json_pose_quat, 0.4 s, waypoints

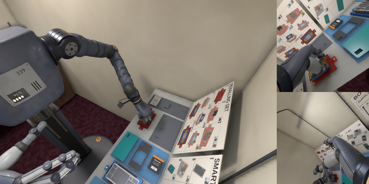R 431 -47 470, 3 100 0, 100 -3 -9, 96, tips 15 -12 123, 21 106 124, 4 106 125, -13 107 122, -28 104 102. L 409 331 40, 1 -1 -100, -100 9 -1, 15, tips 19 -31 124, 23 -60 125, 6 -62 125, -10 -43 56, -22 -42 51. Camera 669 -42 739, -43 57 -70, 82 57 -5
{"right": {"position": [0.431, -0.047, 0.470], "rotation": [0.514, -0.528, -0.470, -0.486], "gripper": 0.096, "thumb": [0.015, -0.012, 0.123], "index": [0.021, 0.106, 0.124], "middle": [0.004, 0.106, 0.125], "ring": [-0.013, 0.107, 0.122], "little": [-0.028, 0.104, 0.102]}, "left": {"position": [0.409, 0.331, 0.040], "rotation": [0.000, 0.676, -0.737, 0.007], "gripper": 0.015, "thumb": [0.019, -0.031, 0.124], "index": [0.023, -0.060, 0.125], "middle": [0.006, -0.062, 0.125], "ring": [-0.010, -0.043, 0.056], "little": [-0.022, -0.042, 0.051]}}

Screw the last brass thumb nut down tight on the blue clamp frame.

{"left": {"position": [0.410, 0.333, 0.040], "rotation": [0.000, 0.579, -0.815, 0.004], "gripper": 0.000, "thumb": [0.007, -0.057, 0.113], "index": [0.021, -0.050, 0.121], "middle": [0.005, -0.050, 0.120]}}
